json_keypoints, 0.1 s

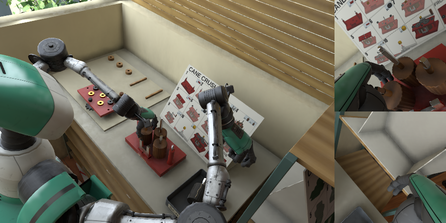R 513 -386 259, 0 0 -100, 20 -98 0, 68, tips 15 5 125, 24 88 126, 6 88 125, -10 40 66, -22 39 59. L 497 -27 97, -1 2 -100, -100 2 1, 60, tips 15 -9 125, 24 -84 126, 7 -84 125, -10 -43 57, -22 -41 51. Base. Camera 9 -489 846, 59 44 -68, 66 -74 9
{"right": {"points": [512.7, -385.3, 378.6, 503.8, -342.8, 258.5, 521.4, -428.7, 258.8], "thumb": [15.3, 5.3, 124.6], "index": [23.7, 88.0, 125.6], "middle": [6.4, 88.0, 125.1], "ring": [-10.2, 40.2, 66.0], "little": [-21.8, 39.2, 59.2]}, "left": {"points": [498.9, -28.9, 217.3, 457.3, -26.4, 97.9, 536.9, -27.8, 96.7], "thumb": [15.4, -9.4, 124.6], "index": [23.7, -84.1, 125.5], "middle": [6.8, -83.9, 125.4], "ring": [-10.0, -42.5, 56.7], "little": [-22.1, -41.1, 51.5]}, "base": [0.0, 0.0, 0.000]}

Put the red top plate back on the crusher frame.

{"right": {"points": [512.5, -385.2, 378.8, 503.7, -342.8, 258.6, 521.3, -428.7, 259.0], "thumb": [15.2, 5.6, 124.6], "index": [23.6, 88.0, 125.5], "middle": [6.4, 87.8, 125.1], "ring": [-10.2, 40.3, 65.3], "little": [-21.6, 39.2, 59.1]}, "left": {"points": [498.9, -28.9, 217.3, 452.3, -26.3, 98.0, 541.9, -27.9, 96.7], "thumb": [15.4, -3.9, 124.5], "index": [23.6, -88.8, 125.4], "middle": [6.8, -88.7, 125.3], "ring": [-10.0, -40.5, 63.7], "little": [-21.1, -39.1, 57.5]}}
